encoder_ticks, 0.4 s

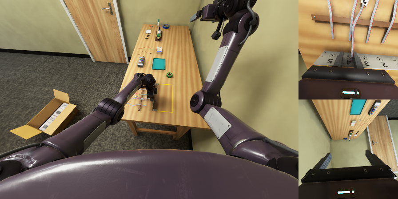R joints 56 0 18 85 -33 -81 15, 746 -289 527, 86 7 -50, -5 100 4, 110. L joints 51 -12 -24 25 -47 -68 -28, 591 -29 44, -1 -9 -100, 99 -13 0, 30. Torso joints 831. Camera 129 -3 729, 55 -1 -84, -1 -100 0
2687,2046,2258,3019,1673,1123,2214,110,2630,1911,1779,2331,1513,1279,1730,30,831

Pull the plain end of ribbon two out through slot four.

2687,2046,2259,3019,1673,1123,2214,110,2612,1930,1876,2456,1329,1154,1857,30,831
